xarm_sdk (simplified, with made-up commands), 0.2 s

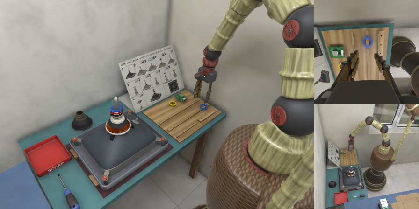R 454 -344 101, 1 1 -100, -98 18 0, 53. Base. Camera 81 609 834, 45 -63 -63, -79 -61 5
arm.set_servo_cartesian([453.6, -343.7, 100.6, -179.7, 0.7, -100.4])
arm.set_gripper_position(343)
base.move(0.0, 0.0, 0.0)

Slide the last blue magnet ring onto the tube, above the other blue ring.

arm.set_servo_cartesian([442.6, -376.0, 76.0, -179.6, 0.0, -100.4])
